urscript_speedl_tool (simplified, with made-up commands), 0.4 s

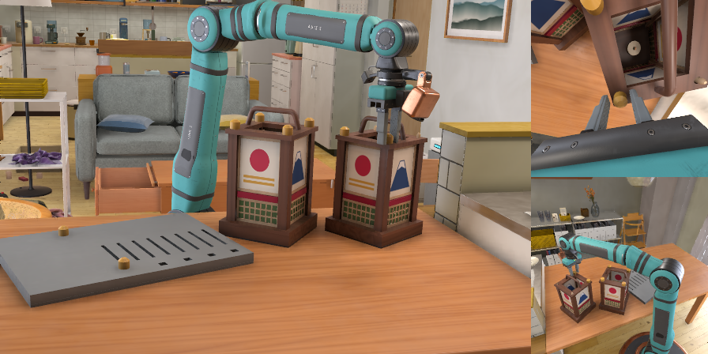R 289 263 1503, 1 100 0, 72 0 70, 36. Camera 519, 1 24 97, 100 -3 0

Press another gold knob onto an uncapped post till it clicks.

speedl(in_tool([0.002, 0.000, -0.013, 0.00, 0.00, -0.02]), a=5)
rq_move(171)
